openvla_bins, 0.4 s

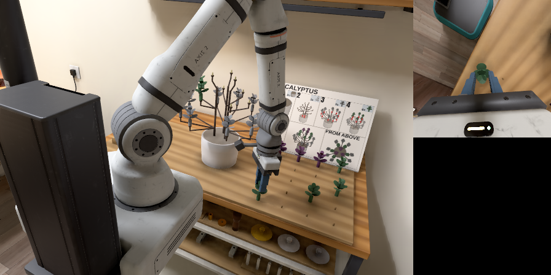R 173 150 879, -6 88 47, -15 -48 87, 29. Base. Camera 1466, 5 -88 -48

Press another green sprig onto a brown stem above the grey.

128 128 128 128 128 128 0 128 128 128
